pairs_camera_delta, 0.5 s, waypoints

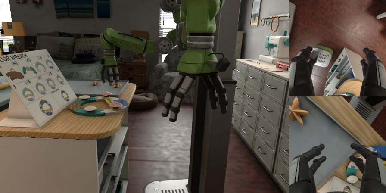R -201 -86 1371, -1 97 25, 58 21 -79, 66, tips 18 -41 147, 18 41 147, -18 41 146, -18 -41 146. L 125 34 586, -1 96 26, -91 10 -40, 126, tips 18 74 147, 18 -74 147, -18 -74 147, -18 74 147. Base. Camera 359, 1 -96 -26

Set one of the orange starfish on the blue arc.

R: position x=+17 y=-28 z=+156 rotation rx=+0.1 ry=+3.5 rz=+0.9 grip=+1 thumb thumb_x=+0 thumb_y=+0 thumb_z=+0 index index_x=+0 index_y=+1 index_z=+0 middle middle_x=+0 middle_y=+0 middle_z=+0 ring ring_x=+0 ring_y=+0 ring_z=+0 | L: position x=+0 y=-1 z=+1 rotation rx=+0.0 ry=+0.0 rz=+0.0 | base forward=+0 left=+0 turn_left=+0.0
